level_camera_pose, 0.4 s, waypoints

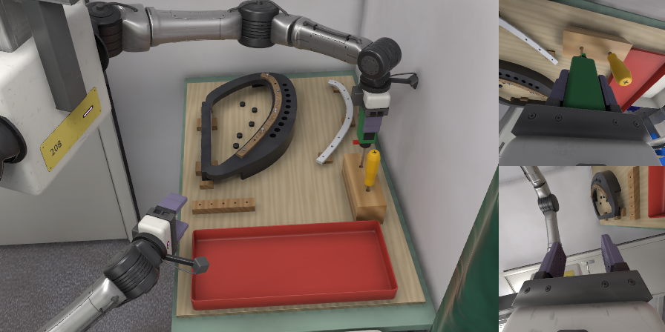R -162 841 742, 37 14 92, -5 99 -13, 60. L 270 848 1037, 0 100 0, 6 0 -100, 42. Base. Camera 1084, -1 69 72, 100 2 0
R459710436537514592495599487060 L567712509500600500506500400042 B500500500

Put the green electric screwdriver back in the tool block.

R460710436537514592495599487060 L567723509500600500506500400064
